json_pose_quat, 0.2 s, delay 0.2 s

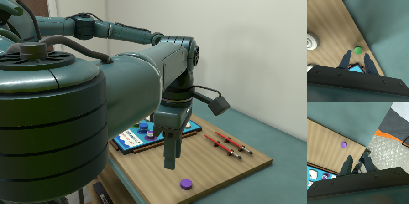R 329 -359 135, 0 0 -100, -77 -64 0, 33. L 632 193 67, 0 0 -100, 71 -70 0, 38. Base. Camera 71 -711 431, 48 80 -38, 86 -51 1
{"right": {"position": [0.329, -0.359, 0.135], "rotation": [0.000, -0.905, 0.425, -0.001], "gripper": 0.033}, "left": {"position": [0.632, 0.193, 0.067], "rotation": [0.000, -0.923, -0.385, 0.001], "gripper": 0.038}, "base": [0.000, 0.000, 0.000]}

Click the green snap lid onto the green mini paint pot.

{"left": {"position": [0.633, 0.192, 0.033], "gripper": 0.018}}
